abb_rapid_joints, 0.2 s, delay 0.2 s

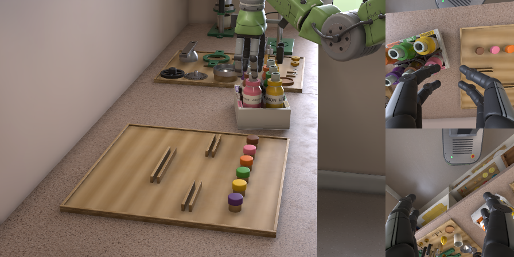R joints -8 -54 89 83 105 165 23, 355 -156 220, 0 0 -100, 0 100 0, 126, tips 18 -74 147, 18 74 147, -18 74 147, -18 -74 147. L joints -2 -10 54 73 109 160 53, 481 183 168, 0 -1 -100, -53 85 -1, 36, tips 18 26 146, 18 -26 146, -18 -26 147, -18 26 147. Torso joints 788. Base. Camera -437 1155 591, 70 -60 -40, -65 -76 0
T_ROB_R: MoveAbsJ [-8.4,-53.7,89.2,82.7,105.1,164.8,23.5], vmax, fine, tool0;
T_ROB_R: g_MoveTo 126.1;
T_ROB_R: Set_thumb [18.4,-73.8,146.7];
T_ROB_R: Set_index [18.4,73.6,146.7];
T_ROB_R: Set_middle [-18.4,73.6,146.7];
T_ROB_R: Set_ring [-18.4,-73.6,146.7];
T_ROB_L: MoveAbsJ [-2.0,-10.2,54.0,73.4,109.5,160.3,53.3], vmax, fine, tool0;
T_ROB_L: g_MoveTo 35.6;
T_ROB_L: Set_thumb [18.1,26.0,146.4];
T_ROB_L: Set_index [18.4,-25.6,146.2];
T_ROB_L: Set_middle [-18.4,-26.0,146.7];
T_ROB_L: Set_ring [-18.4,25.7,146.6];
Set_torso [787.9];
Set_base [0.0,0.0,0.0];

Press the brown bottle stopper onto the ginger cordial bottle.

T_ROB_R: MoveAbsJ [-8.5,-53.6,89.2,82.7,105.0,164.7,23.5], vmax, fine, tool0;
T_ROB_L: MoveAbsJ [5.9,-19.4,49.5,82.9,119.8,148.2,38.4], vmax, fine, tool0;
T_ROB_L: g_MoveTo 36.2;
T_ROB_L: Set_thumb [18.1,26.8,146.4];
T_ROB_L: Set_index [18.4,-25.8,146.2];
T_ROB_L: Set_middle [-18.4,-26.1,146.6];
T_ROB_L: Set_ring [-18.4,26.2,146.5];
Set_base [0.0,-0.1,0.0];
